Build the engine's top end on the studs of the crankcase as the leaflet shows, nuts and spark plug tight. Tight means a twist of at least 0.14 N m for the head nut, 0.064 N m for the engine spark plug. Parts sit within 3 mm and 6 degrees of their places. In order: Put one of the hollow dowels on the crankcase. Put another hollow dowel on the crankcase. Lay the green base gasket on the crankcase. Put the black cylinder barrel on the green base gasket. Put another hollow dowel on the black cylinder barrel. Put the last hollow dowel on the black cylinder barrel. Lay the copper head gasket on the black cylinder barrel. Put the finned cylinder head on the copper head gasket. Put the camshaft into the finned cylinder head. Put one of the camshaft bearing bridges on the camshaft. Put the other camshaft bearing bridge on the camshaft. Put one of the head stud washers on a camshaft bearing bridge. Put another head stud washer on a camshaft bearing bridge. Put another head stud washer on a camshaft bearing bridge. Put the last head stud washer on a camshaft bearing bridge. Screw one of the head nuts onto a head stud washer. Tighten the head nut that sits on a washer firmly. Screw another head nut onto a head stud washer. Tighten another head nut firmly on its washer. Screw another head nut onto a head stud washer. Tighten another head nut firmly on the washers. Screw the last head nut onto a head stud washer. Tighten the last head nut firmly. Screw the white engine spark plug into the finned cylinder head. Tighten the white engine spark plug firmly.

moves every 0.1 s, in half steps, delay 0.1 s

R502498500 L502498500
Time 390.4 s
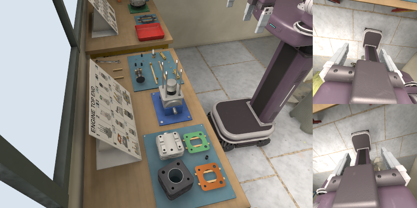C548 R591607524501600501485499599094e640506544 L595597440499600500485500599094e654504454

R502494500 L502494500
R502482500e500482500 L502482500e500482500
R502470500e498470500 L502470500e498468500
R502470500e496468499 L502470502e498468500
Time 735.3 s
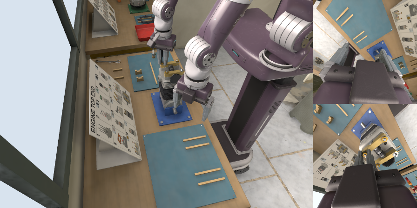C548 R506632430500600501594500465019e544523455 L527628356499600500417499556094e567516375

R501500502
R501496502
R501486502
R501474504
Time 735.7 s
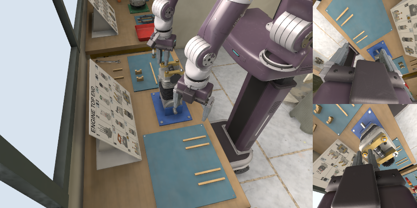C548 R506632430500600501594500465021e544523455 L527628356499600500417499556094e567516375

R502462507
R501460511
R500468516500496500500
R500480523500486500500
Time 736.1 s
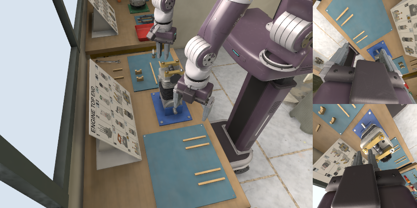C548 R506625431500600501594500465021e547519458 L527628356499600500417499556094e567516374

R500488531500472500500
R499494535501466498500
R498500537500466500500
R498506537500468500500
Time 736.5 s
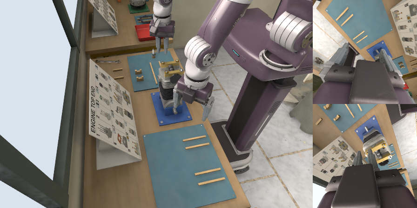C548 R505623438501600501599499485021e548517462 L527628356499600500417499556094e566516374

R500512537500468500500
R498516537500470500500
R498520537500470500500
R498520537502470501500
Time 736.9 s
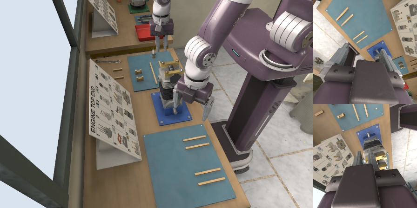C548 R505626445501600500600499509021e547517465 L527628356499600500417499556094e566516374

R498516537502470501500
R500516537500470500500
R500516537500470500500
R498516539499470502500
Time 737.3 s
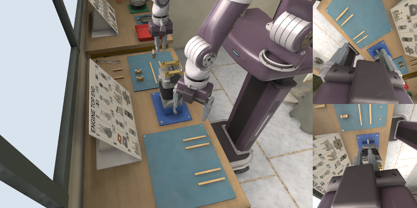C548 R504630453501600500595499531021e544518468 L527628356499600500417499556094e566516374

R498516539499470502500
R498516537502470501500
R498516537502468501500
R498516537500468500500
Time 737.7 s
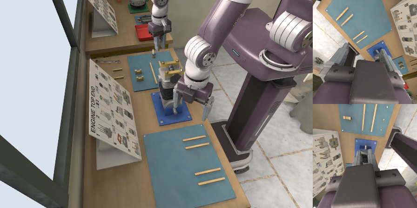C548 R503634461501600500585499553021e542519472 L527628356499600500417499556094e567516374

R500516537500470500500
R500516537502470501500
R498516537502470501500
R498516537500470500500
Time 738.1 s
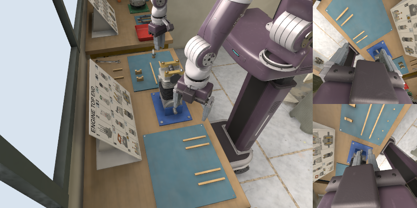C548 R503638469501600500570499571021e539521475 L527628356499600500417499556094e567516374

R498518537499470502500
R498518537499470502500
R498516537502470501500
R498516537502470501500
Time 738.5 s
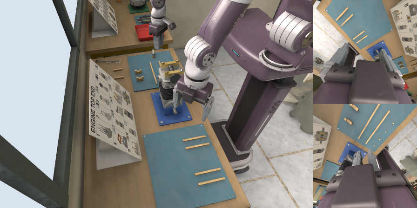C548 R502642477501600499552500585021e536524480 L527628356499600500417499556094e567516374

R501516535500470500500
R501516535500470500500
R498516537502470501500
R498516537502470501500
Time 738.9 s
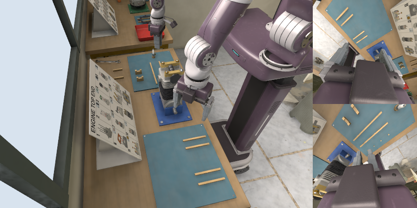C548 R501646484501600500531500595021e534526484 L527628356499600500417499556094e567516374

R498516537500470500500
R498516537499470502500
R500516537501470502500
R498516537502470501500
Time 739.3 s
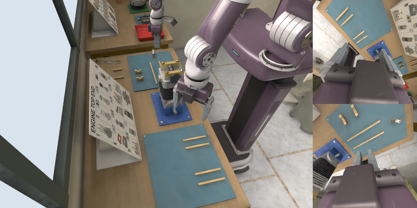C548 R501650492501600499508501600021e531530489 L527628356499600500417499556094e567516374

R499516535500470500500
R499516535500470500500
R498516537502470501500
R498516537502470501500
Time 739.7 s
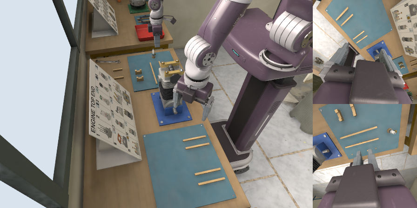C548 R500654500501600499485501599021e529533494 L527628356499600500417499556094e567516374

R499516535500470500500
R499516535500470500500
R500516537501470502500
R498516537501468502500
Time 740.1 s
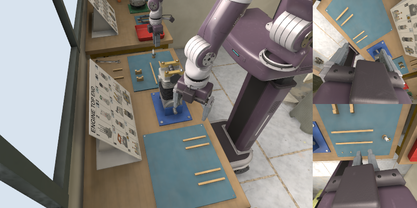C548 R499658508501600499463501593021e527537500 L527628356499600500417499556094e567516374

R499516535502470501500
R498516537502470501500
R499516535500470500500
R498514537500470500500
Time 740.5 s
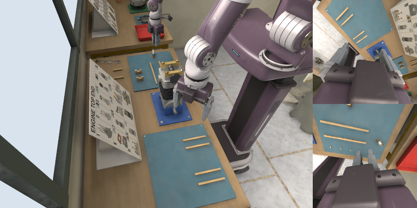C548 R498662516501600499442501582021e526541505 L527628356499600500417499556094e567516374

R500514537502470501500
R498516537501470502500
R498516537499470502500
R499516535500470500503
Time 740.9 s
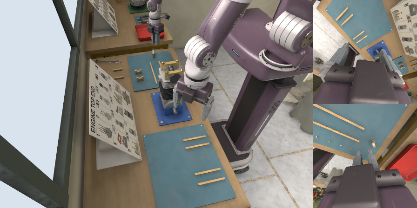C548 R498666524501600499425501566021e526545511 L527628356499600500417499556094e567516374

R499516533502470501500
R499518533502470501500
R500520531502470501500
R498520529502470501500
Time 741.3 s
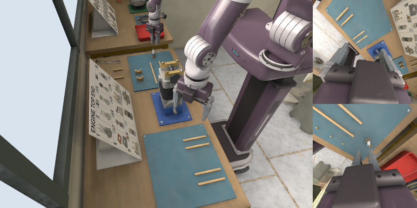C548 R497670531501600499412502547024e525550516 L527628356499600500417499556094e567516374

R499520527499470502500
R500522523499470502500
R501522519502470501500
R500522515502470501500
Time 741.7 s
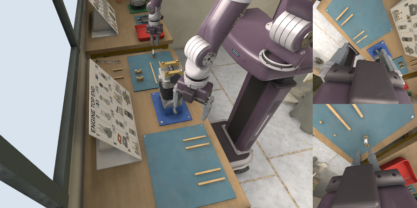C548 R496675537501600499403501525024e525556520 L527628356499600500417499556094e567516374

R499522512502470501500
R499522510499470502500
R502520507499470502500
R503518505502470501500
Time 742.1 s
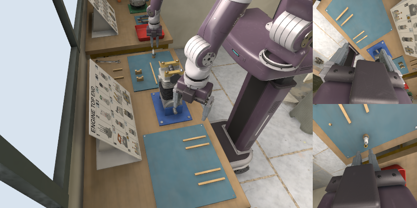C548 R496680539501600499400501503024e524561522 L527628356499600500417499556094e567516374

R502516501502470501500
R500512500499470502500
R502510499500470500500
R502506499500476500500
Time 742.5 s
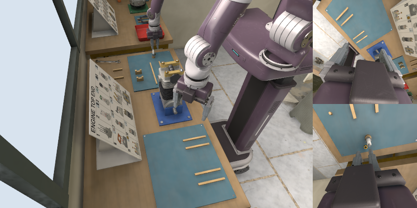C548 R496684540501600499402501480024e523565523 L527628356499600500417499556094e567516375

hold
hold
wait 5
R501498496
hold
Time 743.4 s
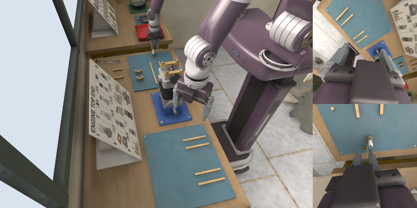C548 R496685540501600499404501472024e523566523 L527628356499600500417499556094e567516375

hold
hold
R502504501
R500514500
R500526500502500501500
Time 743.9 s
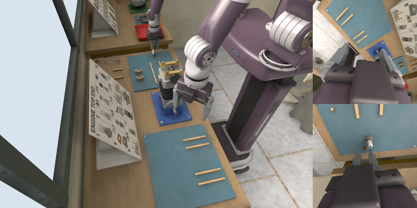C548 R496685539501600499404501472024e523566523 L527628356499600500417499556094e567516375

R499534498
R499536498
R501532498
R502520501
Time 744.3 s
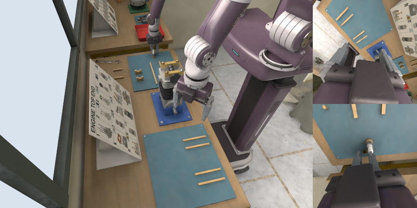C548 R495693539501600500404501472024e522573523 L527628356499600500417499556094e567516375

R502508501
R502502499
hold
hold
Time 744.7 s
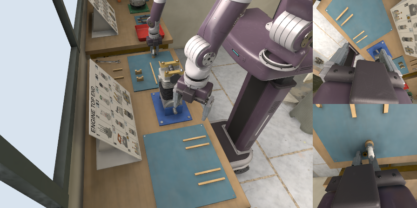C548 R495696540501600500404501472024e522576523 L527628356499600500417499556094e567516375

R502498501499498502493
hold
R502498499500500500493
hold
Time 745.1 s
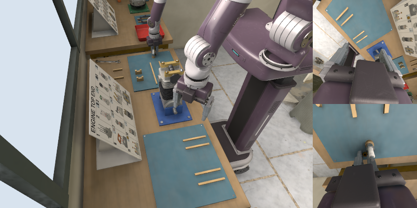C548 R495696540500600500404500471017e522576523 L527628356499600500417499556094e567516375

R501498498502500501495
hold
R502496499500500500500
R502496501500500500504
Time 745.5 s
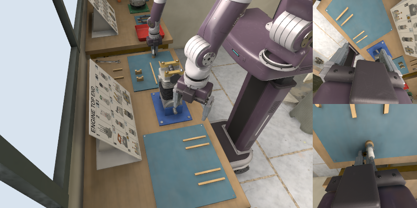C548 R495696539500600500404501471012e522576523 L527628356499600500417499556094e567516375

R502498501
hold
hold
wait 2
R502486499
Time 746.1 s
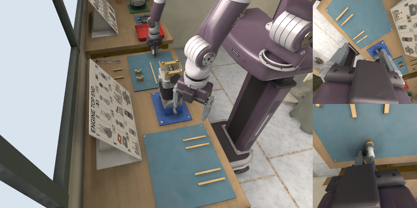C548 R495696540501600500404501471012e522576523 L527628356499600500417499556094e567516375

R502472499
R502448499
R502428499
R503410497498492499500
